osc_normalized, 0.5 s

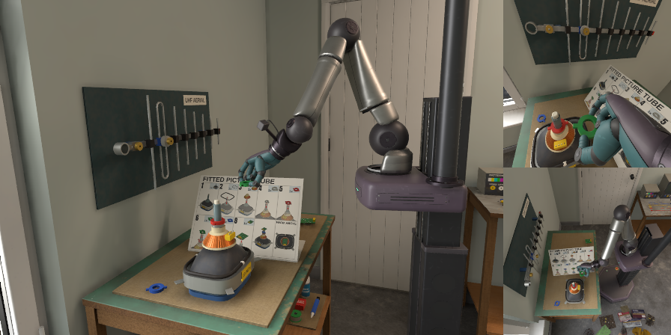R 490 147 307, 37 36 -86, 70 -72 0, 24, tips 17 20 106, 16 74 107, 6 44 65, -10 42 59, -21 40 53. Base. Camera 244 1130 552, 22 -96 -18, -98 -22 -3

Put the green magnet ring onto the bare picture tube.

[0.342, 0.238, -0.132, 0.004, -0.006, 0.306, 0.82, 0.000, 0.022, -0.003, 0.006, -0.025, -0.004, 0.000, 0.007, -0.010, 0.001, 0.006, -0.015, -0.002, 0.007, -0.006, 0.000, 0.000, 0.000]
